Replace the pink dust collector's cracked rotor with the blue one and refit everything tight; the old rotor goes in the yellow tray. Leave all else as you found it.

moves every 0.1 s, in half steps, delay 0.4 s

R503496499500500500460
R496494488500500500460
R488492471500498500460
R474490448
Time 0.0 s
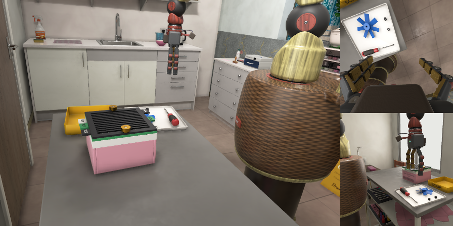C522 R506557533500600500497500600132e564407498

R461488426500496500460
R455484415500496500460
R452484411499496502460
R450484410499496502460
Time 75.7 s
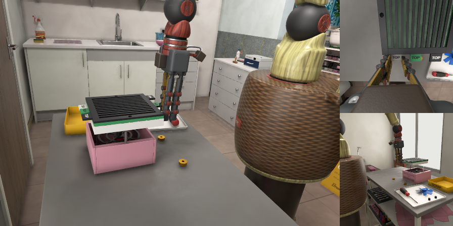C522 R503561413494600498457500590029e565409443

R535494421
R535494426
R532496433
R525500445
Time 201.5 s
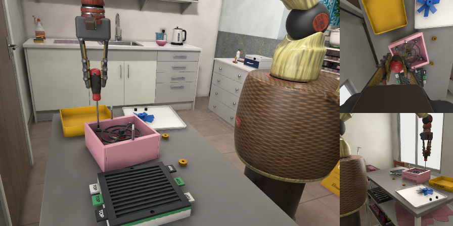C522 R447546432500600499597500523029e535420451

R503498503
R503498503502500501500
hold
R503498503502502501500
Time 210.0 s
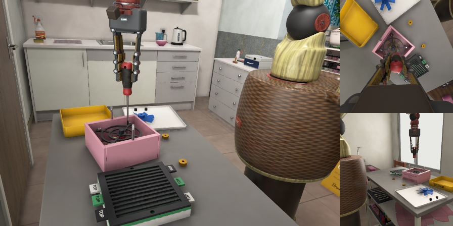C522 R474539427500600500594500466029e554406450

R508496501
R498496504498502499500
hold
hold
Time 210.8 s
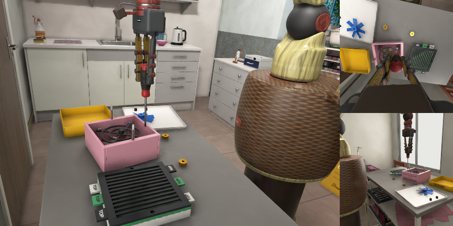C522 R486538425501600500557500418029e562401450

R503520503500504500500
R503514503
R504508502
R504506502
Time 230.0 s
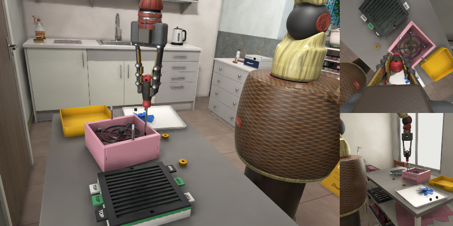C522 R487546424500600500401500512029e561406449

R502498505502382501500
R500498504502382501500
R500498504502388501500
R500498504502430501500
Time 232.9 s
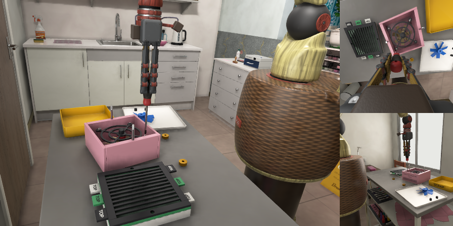C522 R487544423500600500482500598029e562405449

R500496504500618500500
R502496505500618500500
R503498503500612500500
R503506503500570500500
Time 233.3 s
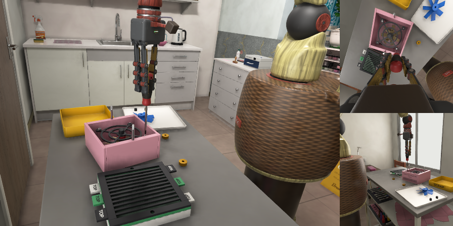C522 R486545424500600500566500575029e561405449

R503512503500524500500
hold
hold
R503500503499500502500
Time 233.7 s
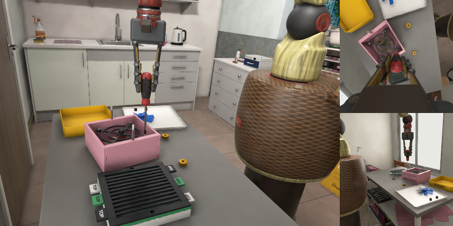C522 R486545424500600500600500497029e561405450

hold
hold
R502500501500450500500
R501500498499400502500
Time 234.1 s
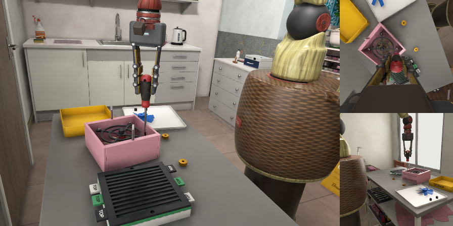C522 R486546424500600500599500487029e560406449

R503500499499380502500
R504500500499378502500
R504500500499378502500
R504500500499378502500
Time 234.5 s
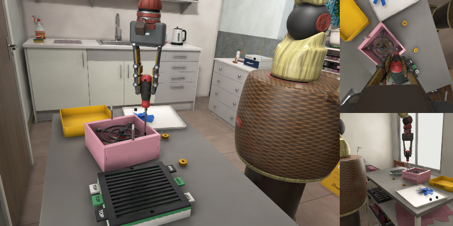C522 R486546424500600500600500500029e560406449

R506500500500378500500
R506500502500380500500
R506500502500380500500
R506500502500378500500
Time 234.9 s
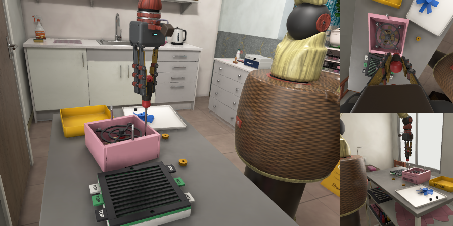C522 R486546424500600500563500578029e560406449

R507500503500378500500
R507500505500378500500
R507500505500378500500
R505500504502378501500
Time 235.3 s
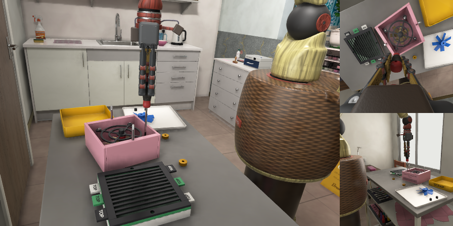C522 R487546423500600500479500598029e561406449

R505500504502378501500
R504500506502378501500
R504500506502380501500
R502500505502380501500
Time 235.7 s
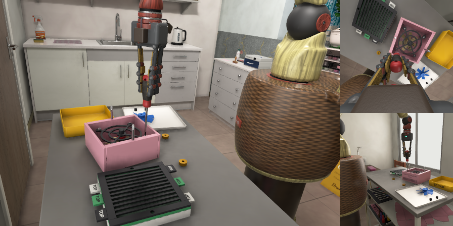C522 R487546424500600499410500544029e561406449

R502500505502378501500
R502500505502378501500
R500500504502378501500
R500498504502386501500
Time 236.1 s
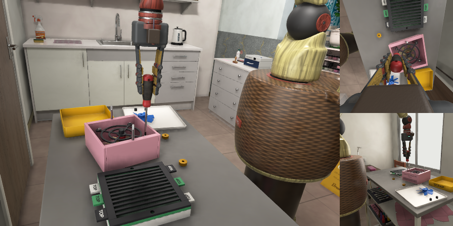C522 R487546424500600500410500457029e561406449

R502498505499428502500
Re484496496
R503498503
R502498501502498501500
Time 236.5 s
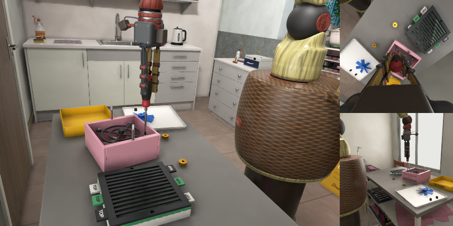C522 R487546424500600500478500403029e561406449

hold
hold
R503484503500508500500
R503468503500520500500
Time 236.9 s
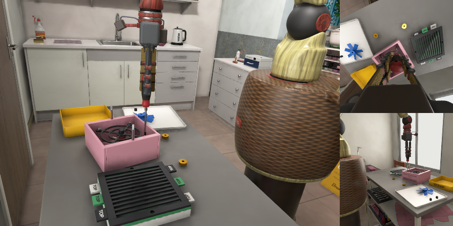C522 R487546425500600499509499400029e561405450

R501454503500548500500
R503448503500574500500
R502448505500586500500
R503450508500588500500
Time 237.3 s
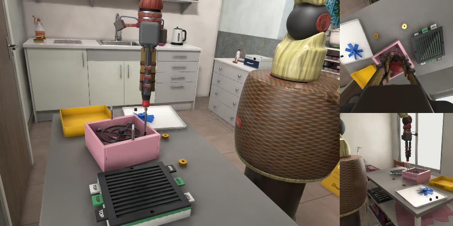C522 R487545425500600500507500400029e561405450

R503458514501590498500
R504466521501590498507
R506472528500590500500
R507478535500590500500
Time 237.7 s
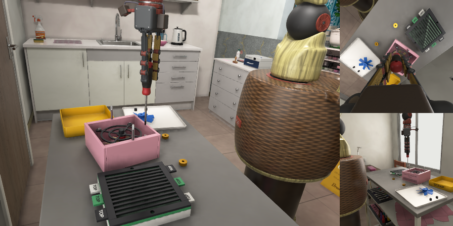C522 R487535425499600500460500408029e566401451

R508486542500590500500
R509492547500590500500
R510494549500588500500
R509496551501588498500
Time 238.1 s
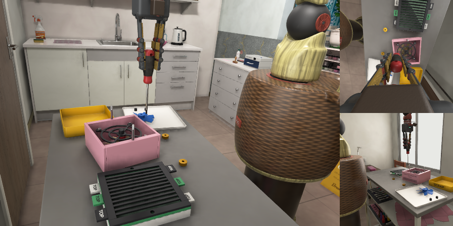C522 R487528429500600501411500454029e570398454

R510498554501590498500
R511500552500590500500
R511502552500586500500
R513506553499582502500
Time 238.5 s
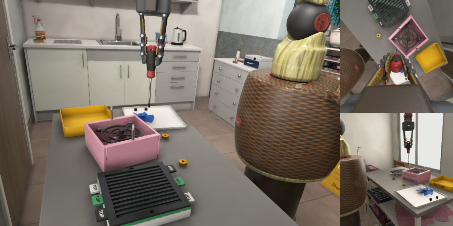C522 R489527438500600500402500520030e573396458

R515518563496576509500
R521532576496572516500
R525540586498574521500
R526546589499578523500
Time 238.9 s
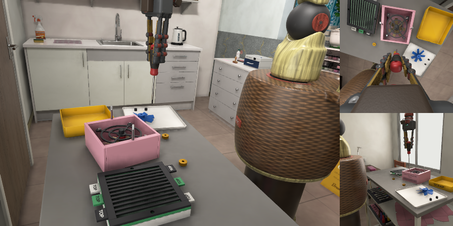C522 R490527450500600499435501576030e574396462

R526546584502576522500
R526544580507572520500
R522540574509568519500
R519538569510564517500
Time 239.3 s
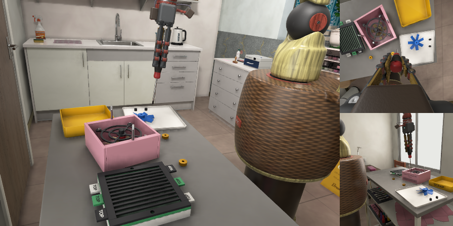C522 R493534465489599498487500599030e579395468

R520536567511560515500
R521536569512560513500
R525538571514562512500
R523538570517564511500
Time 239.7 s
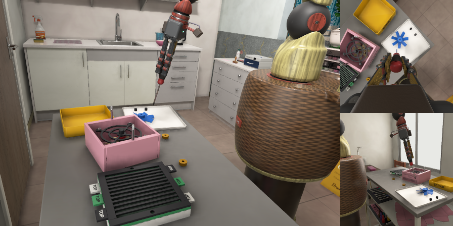C522 R498545483476596511541500591030e582397471

R521538569518564508500
R517538559517552507500
R511536537511530505500
R508532516506514502500
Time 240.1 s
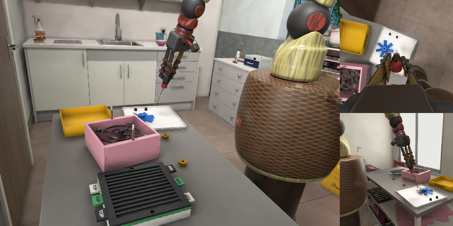C522 R502554498476592530578500563030e584407471

R506528502500504500500
R507530488494500498500
R510534471486500497500
R512540461478500495500
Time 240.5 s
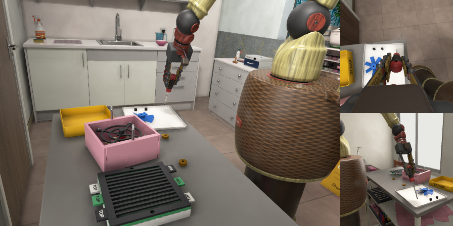C522 R505563510485587546595500530030e580419472

R512550461473498493500
R508556469471498492500
R508560475471500492500
R508560480472500495500
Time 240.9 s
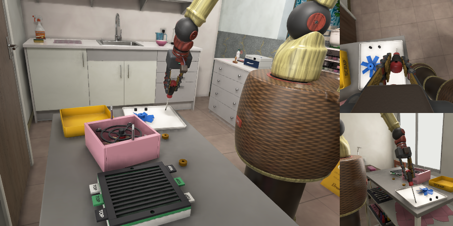C522 R507569507488589543596500527030e576423472

R507558483472500495500
R507554488474500494500
R505544493478498495500
R503534497482498497500
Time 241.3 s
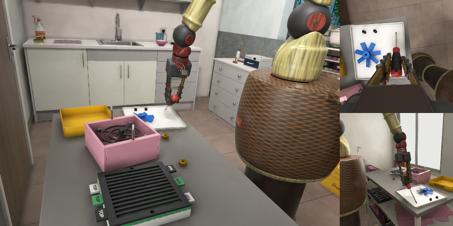C522 R509581499493597525596499528030e565423475

R503528499486500498500
R501522498490500498500
hold
R500500500
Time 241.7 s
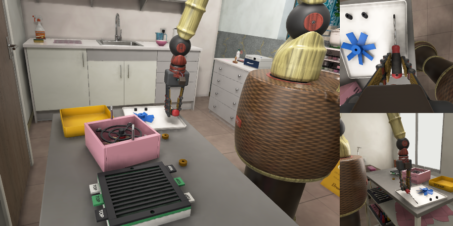C522 R510593496498600507596500528030e552427482

hold
hold
Re533518494
hold
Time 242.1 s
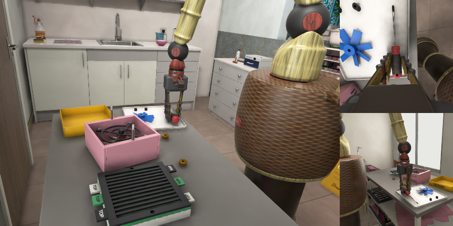C522 R510598496500600500596500528030e547431486

hold
R503498499500500500514
hold
hold
